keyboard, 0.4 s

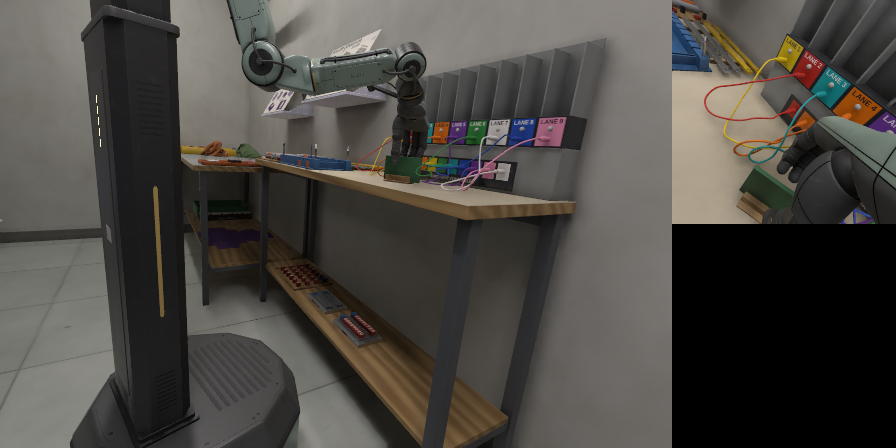R 188 15 963, -9 99 7, 55 0 83, 46, tips 19 24 148, 27 89 150, 5 89 150, -16 89 145. Base. Camera 934, 2 23 97, 100 -7 0

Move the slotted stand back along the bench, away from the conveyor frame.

> a12 r80 s7
